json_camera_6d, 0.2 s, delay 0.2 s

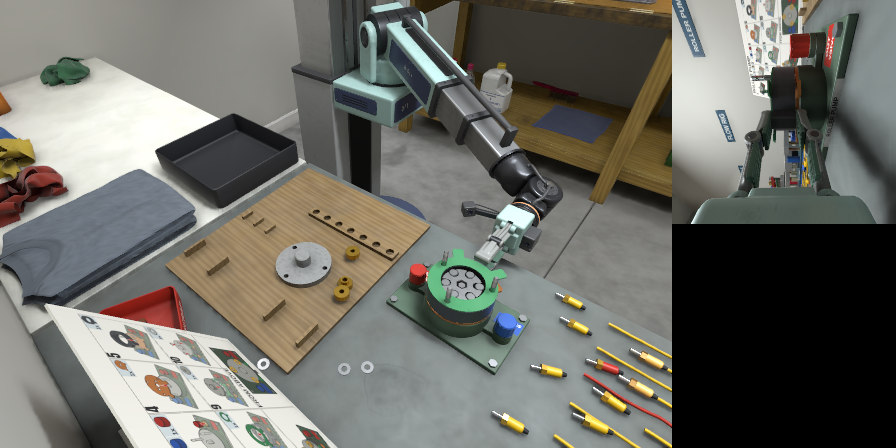R 250 67 666, -68 51 -52, 5 74 67, 30. Camera 581, -6 -73 -68
{"arm": {"position": [0.250, 0.067, 0.666], "rotation": [-0.733, -0.426, 0.530, 0.049, 0.744, 0.666], "gripper": 0.030}}

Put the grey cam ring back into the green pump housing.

{"arm": {"position": [0.250, 0.068, 0.666], "rotation": [-0.734, -0.427, 0.528, 0.055, 0.738, 0.673], "gripper": 0.046}}
